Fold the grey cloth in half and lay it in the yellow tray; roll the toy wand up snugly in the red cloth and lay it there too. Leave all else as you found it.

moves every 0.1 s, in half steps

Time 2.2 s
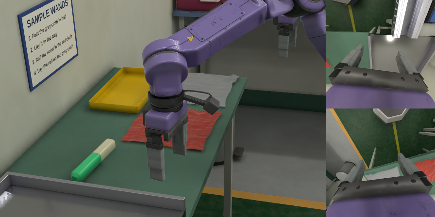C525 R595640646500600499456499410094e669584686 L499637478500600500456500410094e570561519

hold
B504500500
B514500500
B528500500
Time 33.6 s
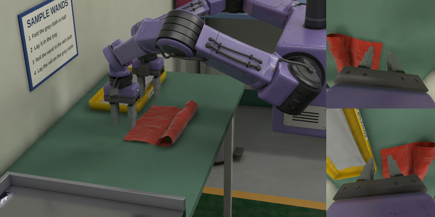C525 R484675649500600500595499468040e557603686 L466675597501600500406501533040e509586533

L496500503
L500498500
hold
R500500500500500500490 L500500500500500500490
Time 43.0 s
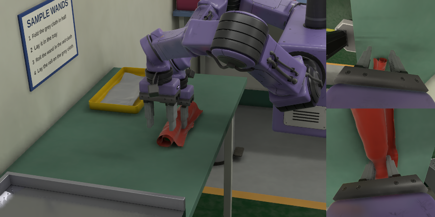C525 R506684612500600500594500467033e552600675 L495656556500600500406500533050e534575487

R497464507
R492434513
R487414524e522462513
R475412540503500504500e525468521
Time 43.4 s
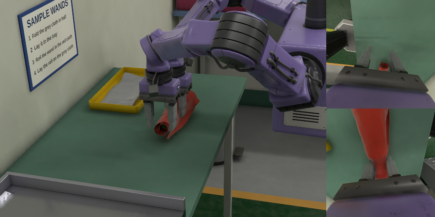C525 R504673614500600500594500467033e554595677 L495656556500600500406500533050e534575487

R464428560503500506500
R449454580503498510500
R437478598504498512500
R429492609506498513500e516518538
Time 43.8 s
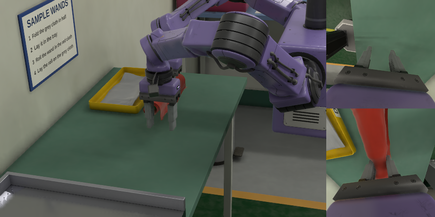C525 R495665628494600502594506467033e558593682 L495656556500600500406500533050e535575487

R427498612506498513500e513524536
R427498612506498513500e511526531
R427498612506498515500e510524527
R427498612504500516500e507526523
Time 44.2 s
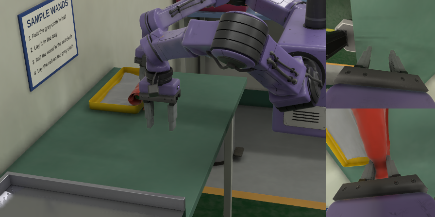C525 R482665648486599505594515469033e560597688 L495656556500600500406500533050e534575487

R427498612504500516500e505528520
R427498612504498516500
R427496612506498515500
R427498612506498515500
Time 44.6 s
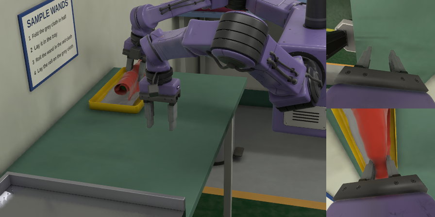C525 R469665668477597507592524470033e561602691 L495656556500600500406500533050e535575487

R427500608506498515500
R429510595506498515500e482538488
R435522578507500517500
R449540552504500516500
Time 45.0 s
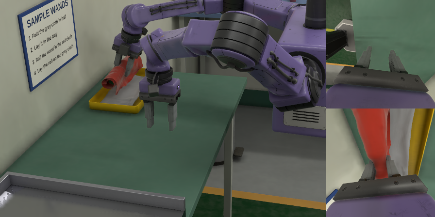C525 R457667684469595510590532472033e558608689 L495656556500600500406500533050e535575487

R470552529504500514500
R499558504500500502500
R525556490497500492500
R540544484493500481500
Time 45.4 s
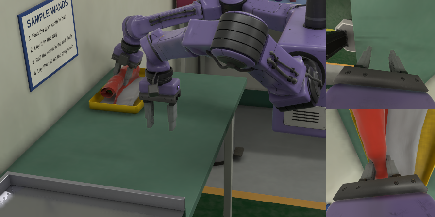C525 R457677686469594510590533471033e557613689 L495656556500600500406500533050e535575487

R544534484492500473500
R536524487492500475500
R525516490495500480515
R512508496496498488500
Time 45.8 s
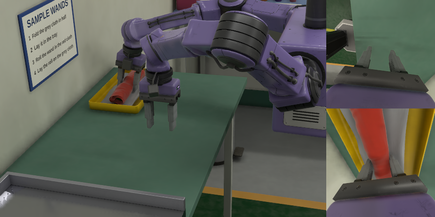C525 R463681684482598506594519471048e556614687 L495656556500600500406500533050e534575487

R506504499
hold
hold
hold
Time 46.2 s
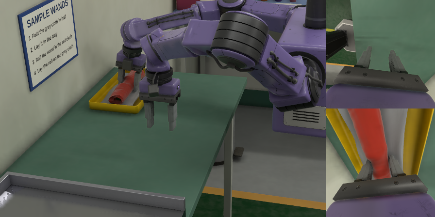C525 R464682684483598505594517471048e555615687 L495656556500600500406500533050e534575487

hold
R500488500
R502476500
R506454499e512482510
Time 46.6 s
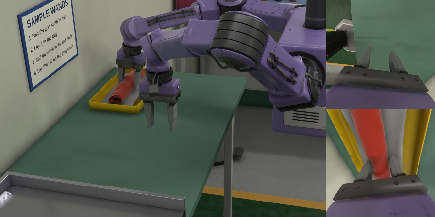C525 R464679684483598505594517471048e556614687 L495656556500600500406500533050e534575487

R514438498e514472516
R532428497499502496500e528464526
R552428497499502494512
R574434497497500490500
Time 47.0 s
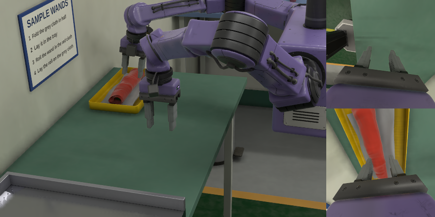C525 R468669683485599505594516470048e560608691 L495656556500600500406500533050e534575487

R593438499496500486500
R603440499496500484500
R607442499496500484500e569464547
R605444497496500484500e569472543
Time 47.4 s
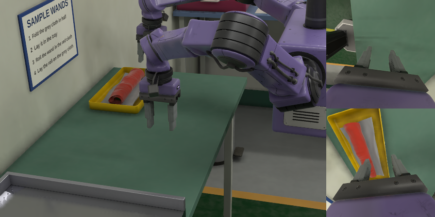C525 R487657683492600503595508470060e571600700 L495656556500600500406500533050e534575487

R599448498496500484500
R579458499496500486500
R556472498497500490500
R532486497
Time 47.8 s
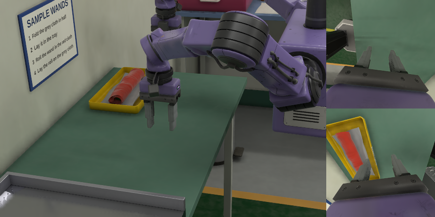C525 R500650683499600501595502470060e581596705 L495656556500600500406500533050e534575487

hold
R504498499
hold
hold
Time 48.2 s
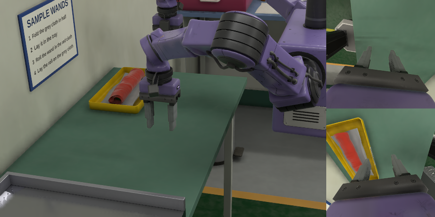C525 R501649682499600500595501470060e582595705 L495656556500600500406500533050e535575487

hold
hold
hold
hold
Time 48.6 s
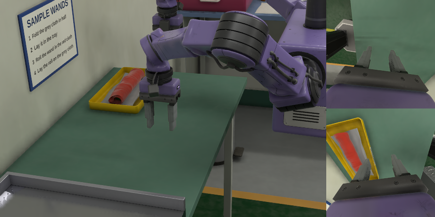C525 R501649682500600500595501470060e582595705 L495656556500600500406500533050e535575487

done
